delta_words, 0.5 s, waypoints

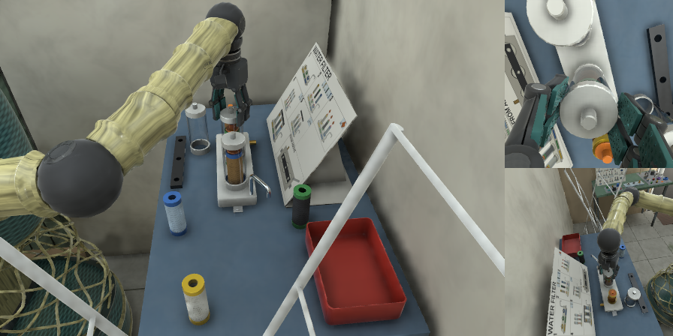R -68 530 881, 0 100 0, -89 0 46, 56. Camera 721, -2 63 78, 100 3 0

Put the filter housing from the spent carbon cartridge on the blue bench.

R left 1 up 25 cw 27 close 14
